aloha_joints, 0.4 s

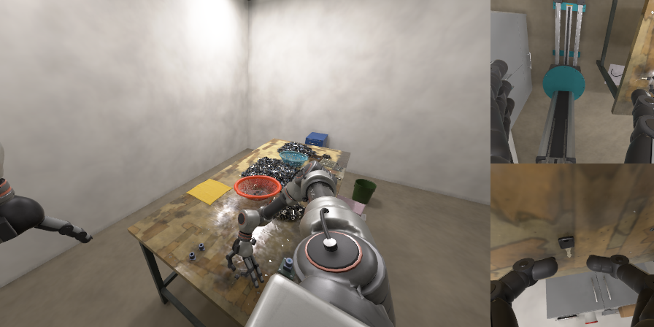R joints 68 75 -123 83 -45 46 -24, 378 -448 26, -9 50 -86, -99 1 11, 28, tips 0 -24 129, 23 102 129, 0 22 131, -23 102 129. L joints 107 5 -91 65 -75 97 -29, 557 -41 451, 0 0 -100, 0 -100 0, 126, tips 0 76 145, 23 -74 147, 0 -74 147, -23 -74 147. Torso joints 774. Base. Camera 100 -77 775, 49 -75 -44, -84 -54 0
[1.859, 0.085, -1.596, 1.138, -1.309, 1.690, -0.506, 1.00, 0.000, 0.076, 0.145, 0.023, -0.074, 0.147, 0.000, -0.074, 0.147, -0.023, -0.074, 0.147, 1.181, 1.312, -2.142, 1.445, -0.781, 0.802, -0.413, 0.22, 0.000, -0.024, 0.129, 0.023, 0.102, 0.129, 0.000, 0.022, 0.131, -0.023, 0.102, 0.129, 0.774, 0.000, 0.000, 0.000]

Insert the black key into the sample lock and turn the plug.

[1.859, 0.085, -1.596, 1.138, -1.309, 1.690, -0.505, 1.00, 0.000, 0.076, 0.145, 0.023, -0.074, 0.147, 0.000, -0.074, 0.147, -0.023, -0.074, 0.147, 1.129, 1.278, -2.134, 1.408, -0.738, 0.772, -0.456, 0.22, 0.000, -0.023, 0.128, 0.023, 0.103, 0.129, 0.000, 0.021, 0.131, -0.023, 0.103, 0.129, 0.774, 0.000, 0.000, 0.000]
